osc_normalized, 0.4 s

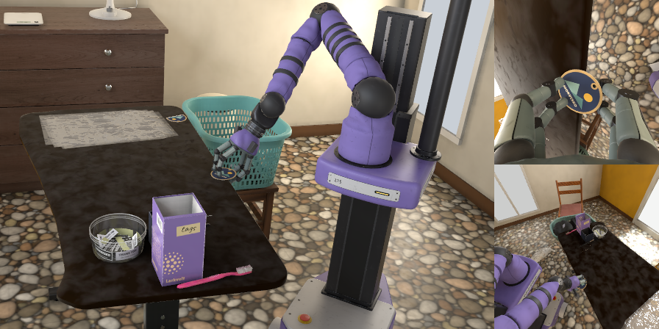R 159 -382 2, 41 -36 -83, -63 55 -55, 33, tips 19 -26 146, 18 23 146, -18 23 146, -18 -23 146. Camera 1627 326 824, -83 -36 -43, -43 90 8

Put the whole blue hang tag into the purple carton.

[-0.014, 0.014, 0.023, -0.003, -0.005, 0.001, 0.68, 0.000, 0.031, 0.000, 0.000, -0.025, 0.000, 0.000, -0.025, 0.000, 0.000, 0.035, 0.000]
